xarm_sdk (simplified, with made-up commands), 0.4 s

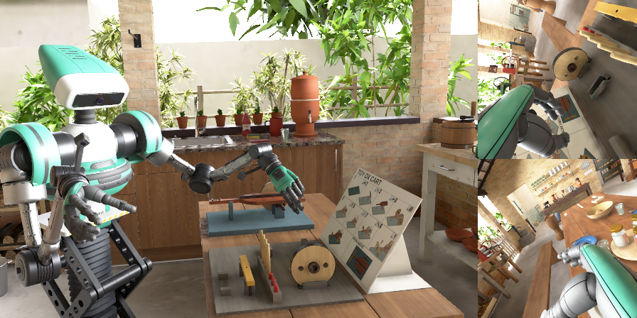R 523 -327 351, 91 23 -34, 27 -96 8, 96, tips 15 -12 123, 21 106 124, 4 106 125, -13 107 122, -28 104 102. L 594 342 187, 42 36 -83, -64 76 1, 27, tips 14 -26 125, 24 -67 126, 6 -68 126, -10 -41 66, -22 -39 60. Base. Camera 1150 -837 603, -54 82 -19, 84 54 -4
right.set_servo_cartesian([522.9, -326.9, 350.8, 167.5, -69.4, 27.4])
right.set_gripper_position(850)
right.move_thumb(15.0, -12.1, 123.1)
right.move_index(21.1, 105.7, 124.2)
right.move_middle(4.0, 106.3, 125.3)
right.move_ring(-12.5, 106.7, 121.6)
right.move_little(-28.1, 104.4, 102.2)
left.set_servo_cartesian([593.7, 342.1, 187.5, 179.6, 33.5, -140.1])
left.set_gripper_position(238)
left.move_thumb(14.5, -25.9, 124.8)
left.move_index(24.0, -67.4, 125.8)
left.move_middle(6.2, -68.1, 125.6)
left.move_ring(-10.3, -40.6, 66.1)
left.move_little(-21.8, -38.9, 59.9)
base.move(0.0, 0.0, 0.0)

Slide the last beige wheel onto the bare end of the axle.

right.set_servo_cartesian([522.9, -327.0, 351.0, 167.6, -69.4, 27.5])
left.set_servo_cartesian([658.7, 254.9, 187.5, 180.4, 34.6, -139.6])
left.set_gripper_position(239)
left.move_thumb(14.6, -25.6, 124.8)
left.move_index(24.0, -67.5, 125.7)
left.move_middle(6.2, -68.1, 125.5)
left.move_ring(-10.3, -40.6, 65.5)
left.move_little(-21.5, -38.9, 60.0)
